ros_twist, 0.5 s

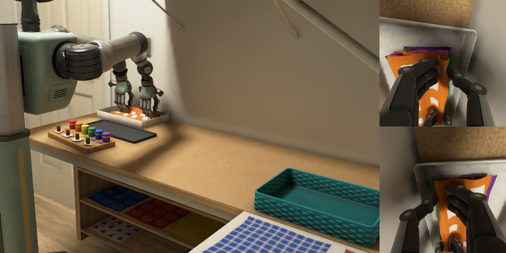R 728 -33 828, 23 -1 -97, -97 6 -23, 17, tips 0 -18 145, 23 17 147, 0 16 147, -23 16 147. L 736 137 830, 23 -1 -97, 97 -7 23, 19, tips 0 19 145, 23 -17 146, 0 -18 146, -23 -17 147. Base. Camera -974 -1295 1373, 82 50 -28, 53 -85 3

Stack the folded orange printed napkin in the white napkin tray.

right_twist: {linear: {x: 0.024, y: -0.003, z: 0.033}, angular: {x: -0.02, y: -0.27, z: -0.01}}
right_gripper: {position: 0.017}
right_thumb: {thumb_x: 0.000, thumb_y: 0.000, thumb_z: 0.000}
right_index: {index_x: 0.000, index_y: 0.000, index_z: 0.000}
right_middle: {middle_x: 0.000, middle_y: 0.000, middle_z: 0.000}
right_ring: {ring_x: 0.000, ring_y: 0.000, ring_z: 0.000}
left_twist: {linear: {x: 0.035, y: -0.002, z: 0.033}, angular: {x: -0.03, y: -0.28, z: 0.00}}
left_gripper: {position: 0.019}
left_thumb: {thumb_x: 0.000, thumb_y: 0.000, thumb_z: 0.000}
left_index: {index_x: 0.000, index_y: 0.000, index_z: 0.000}
left_middle: {middle_x: 0.000, middle_y: 0.000, middle_z: 0.000}
left_ring: {ring_x: 0.000, ring_y: 0.000, ring_z: 0.000}
cmd_vel: {linear: {x: 0.000, y: 0.000}, angular: {z: 0.000}}
